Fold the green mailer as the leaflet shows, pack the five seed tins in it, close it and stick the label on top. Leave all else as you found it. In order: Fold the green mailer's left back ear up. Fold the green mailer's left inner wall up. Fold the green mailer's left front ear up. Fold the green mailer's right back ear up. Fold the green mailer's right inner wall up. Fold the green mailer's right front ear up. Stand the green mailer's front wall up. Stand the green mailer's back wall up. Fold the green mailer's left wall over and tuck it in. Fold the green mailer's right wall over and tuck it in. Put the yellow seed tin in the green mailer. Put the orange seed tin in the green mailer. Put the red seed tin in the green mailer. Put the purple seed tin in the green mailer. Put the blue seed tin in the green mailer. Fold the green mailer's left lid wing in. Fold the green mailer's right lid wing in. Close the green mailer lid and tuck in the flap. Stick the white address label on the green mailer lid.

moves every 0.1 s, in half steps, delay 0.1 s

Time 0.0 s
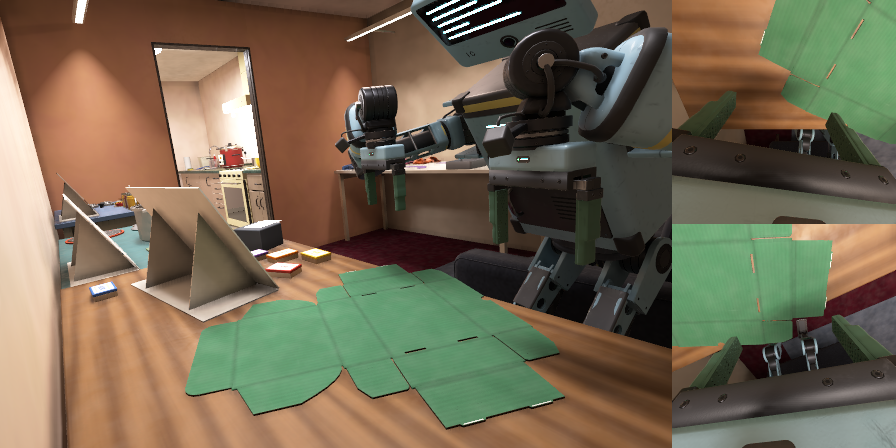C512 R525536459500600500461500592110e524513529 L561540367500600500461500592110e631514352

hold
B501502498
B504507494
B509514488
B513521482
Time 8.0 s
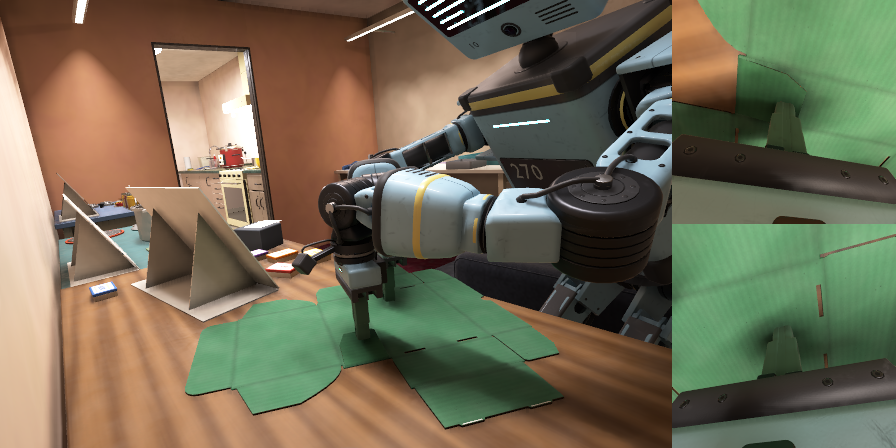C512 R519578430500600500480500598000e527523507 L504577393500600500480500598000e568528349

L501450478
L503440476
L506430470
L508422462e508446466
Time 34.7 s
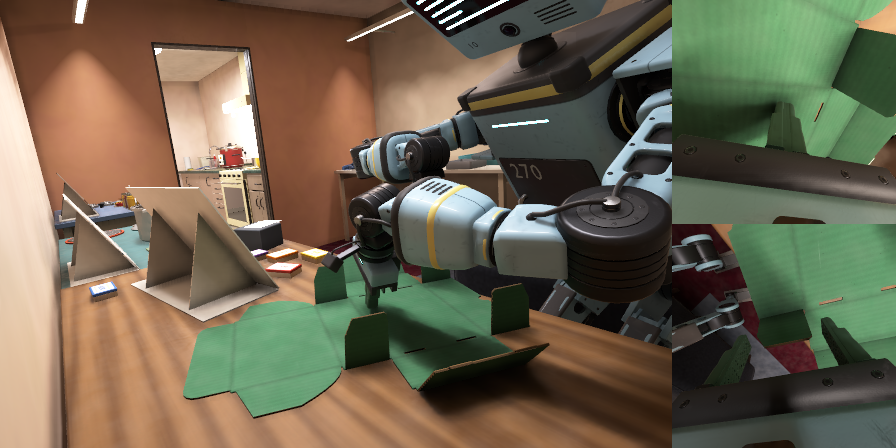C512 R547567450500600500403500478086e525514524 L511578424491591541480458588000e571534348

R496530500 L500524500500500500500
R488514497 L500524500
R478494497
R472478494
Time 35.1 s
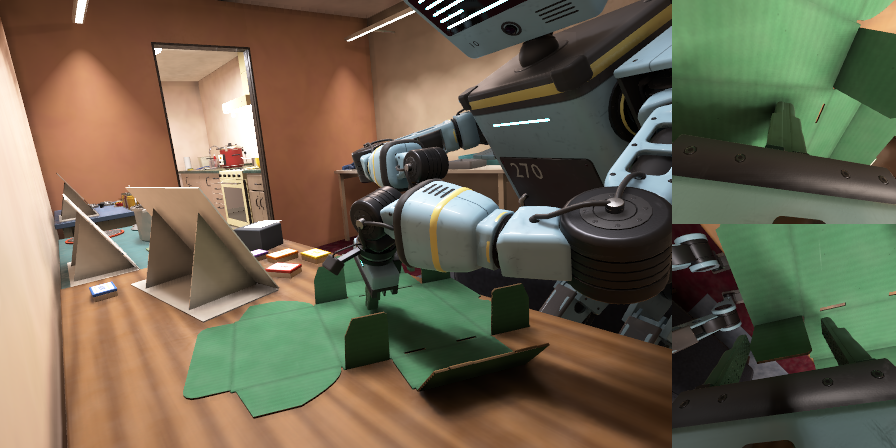C512 R545570450500600500402500478086e525516524 L511579424490590542480457588000e572534348

R468470494
R460466492
R450468491
R443474488500500502500
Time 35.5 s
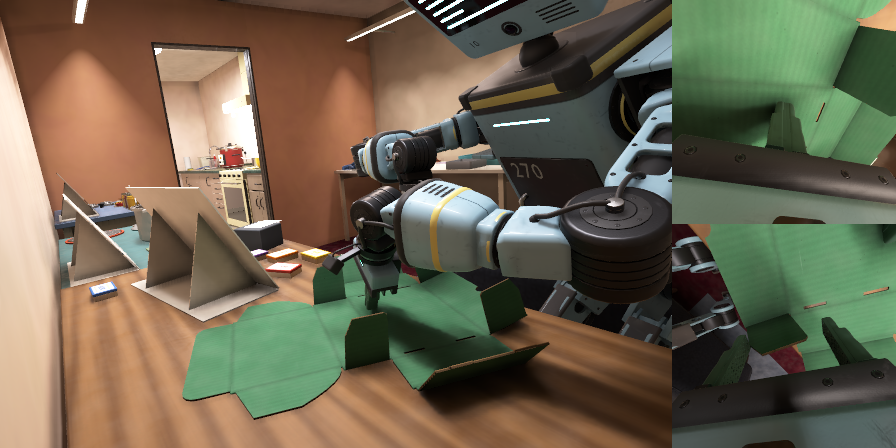C512 R540563448501600500403501478088e524513524 L511579424490590542480457588000e572534348

R439482486
R433492486
R429502486
R431512484
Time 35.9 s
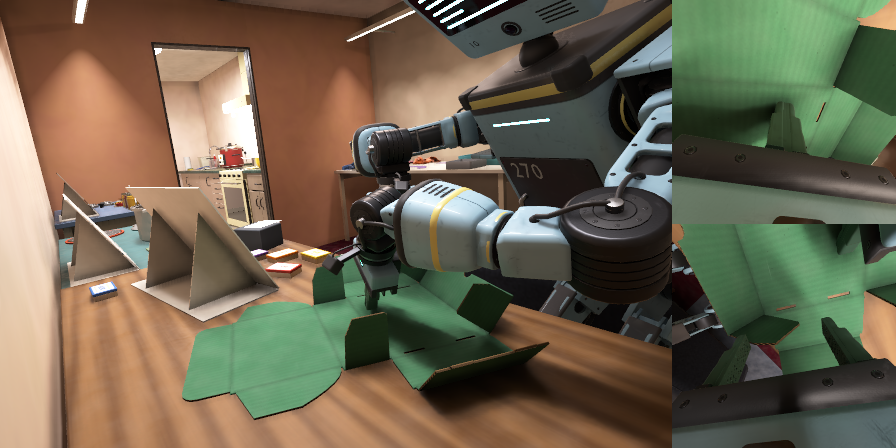C512 R528559446502600500403502477087e524509523 L510579424490590542480457588000e572534348

R437520484
R457520489
R478516495
R490514499
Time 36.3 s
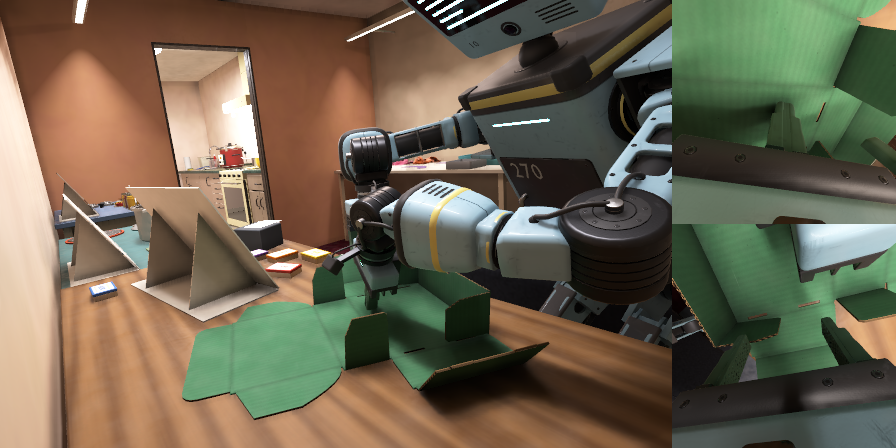C512 R517561443501600500403501478087e524510520 L510579424490590542480457588000e572534348

R496514500 L506518498
R498514500 L514490495
L529454492
L539422490
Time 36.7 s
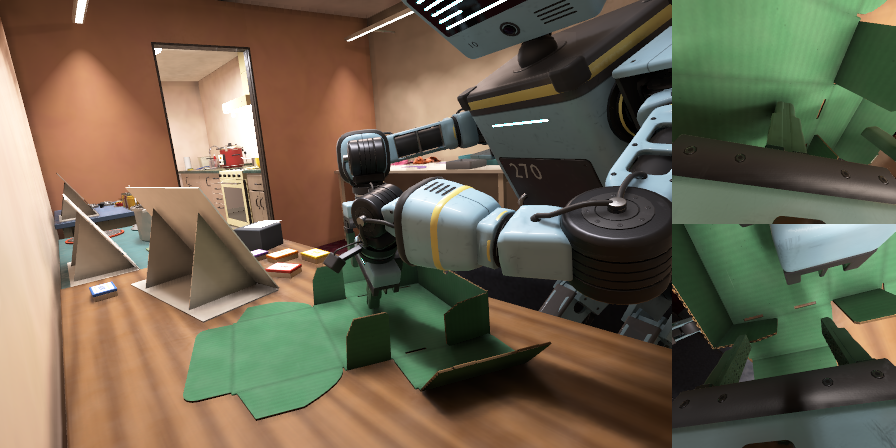C512 R516562443501600500403501478086e524510520 L513577424491591541480458588000e572533348

L545412491
L564432502500500500500
L581450513e516482471
Re500498502 L593466518498500498500
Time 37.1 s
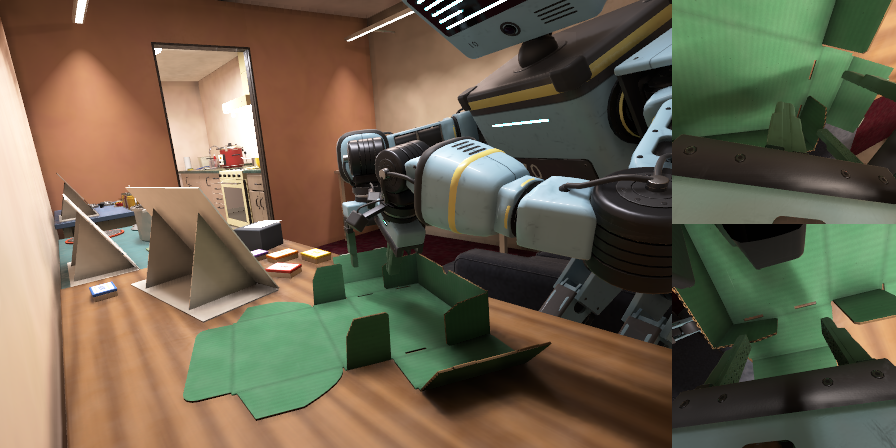C512 R516562443501600500403501477086e524510520 L525561423490591541480458588000e574528341

L593478520494500498500
L579498517490500497500
L559514514486502495500
L530522508490502495500
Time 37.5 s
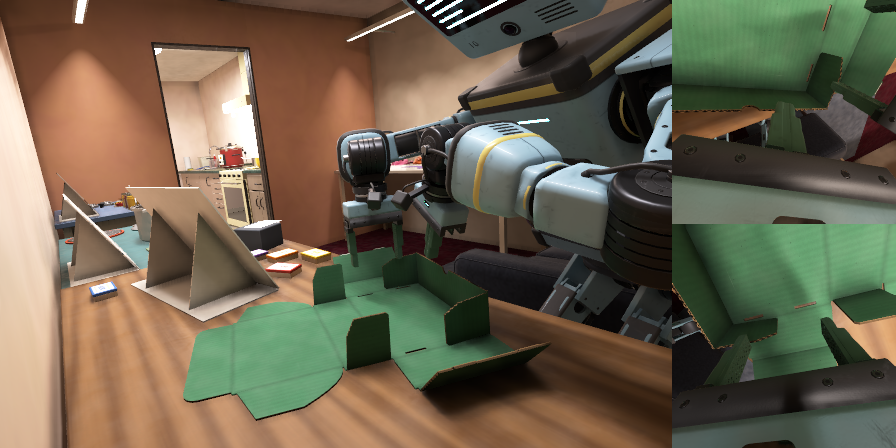C512 R516562443501600500403501478086e524510520 L544558427492593535479464591000e576527339

L506526502
L496528498
L496528498
L496528498
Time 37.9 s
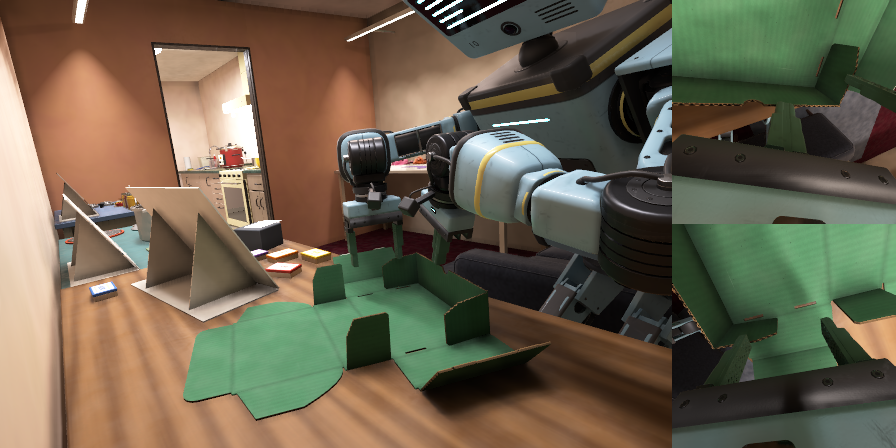C512 R516562443500600500403500478085e524509520 L545561428492594534480465591000e576528339

hold
hold
R490482499
R472458494
R441458486
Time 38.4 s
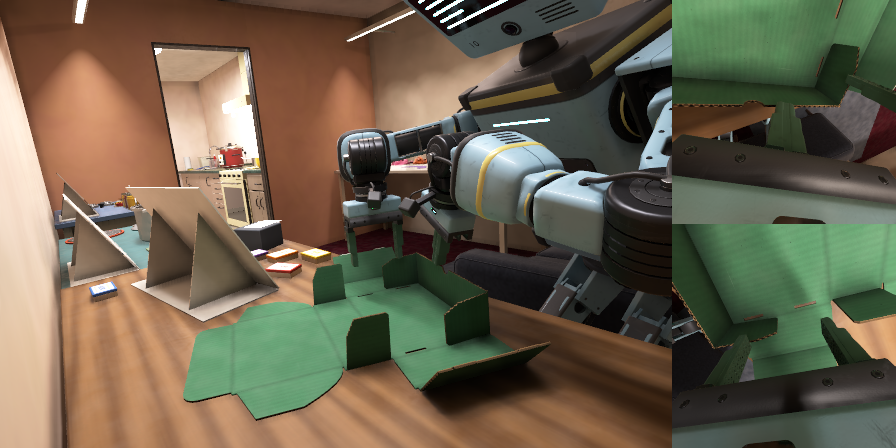C512 R515559443500600500403500478086e523507519 L545561428492594534480465591000e577528339

R417480481
R405494478
R407506476
R429536482
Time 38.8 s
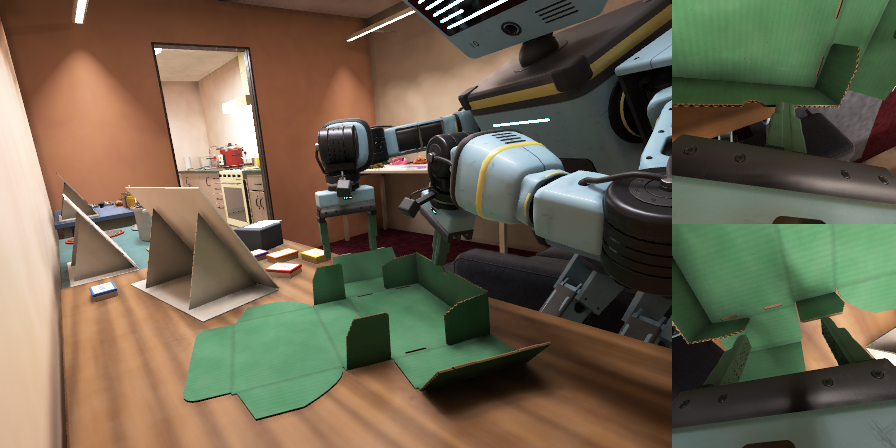C512 R500555440500600500403500478086e523505513 L545561428492594534480465591000e577528339

R457564489e504522470
R482576497e503528486
R498568500
R510538503
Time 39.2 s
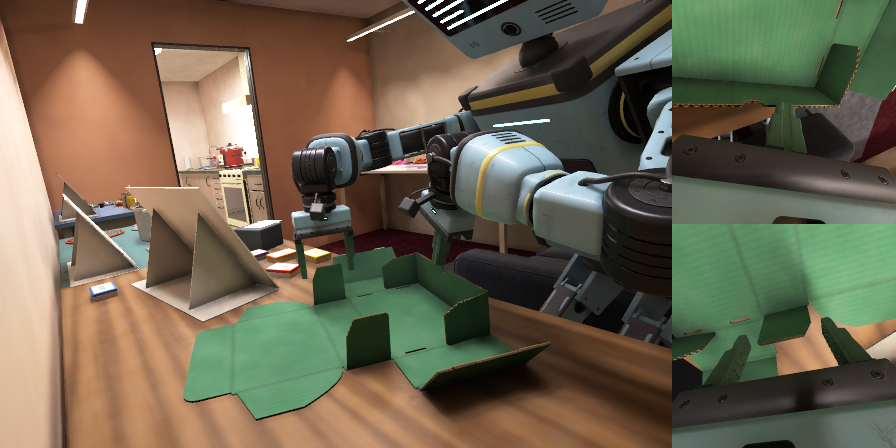C512 R490567437500600500403500478086e524511506 L545561428492594534480465591000e576528339

R518502505
R522480507
R526472508
R534468508
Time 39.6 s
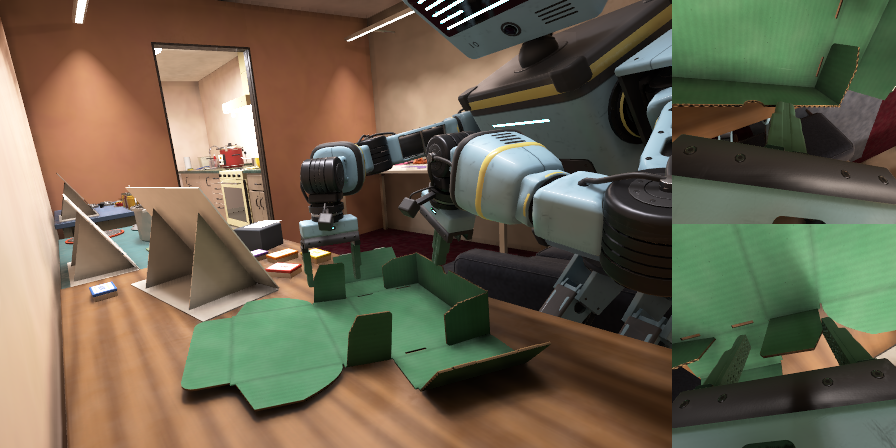C512 R493568438499600499402499478087e524511510 L545561428492594534480465591000e576528339

R542468509
R550472509
R555480511
R561492514e499496524
